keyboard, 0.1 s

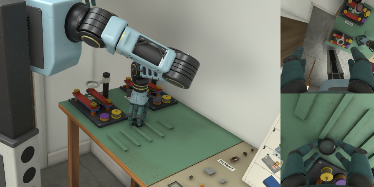R 49 732 1228, 0 100 0, -31 0 -95, 45, tips 19 -31 131, 19 30 131, -19 30 131, -19 -30 131. L -231 321 1449, 0 100 0, 86 0 -50, 112, tips 19 66 131, 19 -66 131, -19 -66 131, -19 66 131. Base. Camera 759, 4 45 89, 100 -8 0

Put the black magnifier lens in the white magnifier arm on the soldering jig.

R> f2
